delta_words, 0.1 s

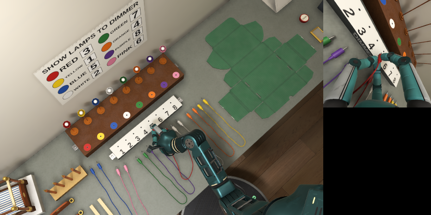R -34 1384 328, -51 64 58, 44 -38 81, 4, tips 0 -6 151, 16 9 152, -5 3 150. Base. Camera 2211, 0 96 30, 100 0 0

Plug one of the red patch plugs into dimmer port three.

R left 1 up 19 near 1 tipnear 1 cw 1 open 12t500519488i472484481m525486479
